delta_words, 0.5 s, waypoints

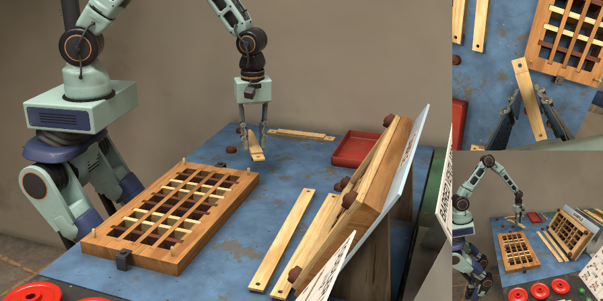R 59 557 1399, 1 100 0, -99 0 -12, 31. Base. Camera 658, -1 38 92, 100 3 0

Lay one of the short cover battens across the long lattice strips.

R left 46 near 26 ccw 34 close 30
